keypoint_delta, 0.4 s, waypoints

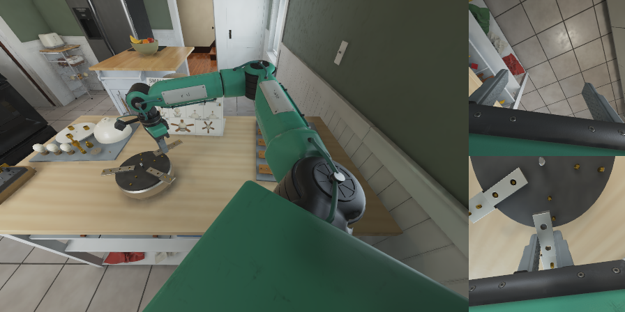R -284 424 466, 0 100 -1, -70 1 72, 21. L -614 201 -216, 0 100 0, -57 0 -82, 110. Base. Head -55 45. Camera 567, 0 71 71, 100 0 0

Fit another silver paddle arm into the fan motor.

R472505489484501516512500485 L500500500 B500500500
